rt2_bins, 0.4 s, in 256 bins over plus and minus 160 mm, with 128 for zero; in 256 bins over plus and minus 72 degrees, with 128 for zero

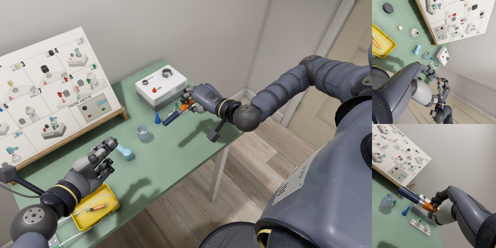R 498 -126 171, 60 -3 -80, 80 -1 60, 14, tips 15 33 125, 24 61 125, 5 62 125, -10 43 56, -22 42 51. L 486 165 282, -2 -98 18, -56 16 81, 46, tips 15 -16 124, 24 -78 126, 6 -77 125, -10 -40 66, -22 -39 59. Base. Camera 139 287 786, 40 -45 -80, -74 -67 1

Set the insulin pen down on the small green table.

0 115 75 70 131 161 121 255 128 128 128 128 128 128 128 128 128 128 128 128 128 128 128 128 128 128 128 128 128 133 128 128 128 128 128 128 128 128 128 128 128 128 128 128 128 128 128 128
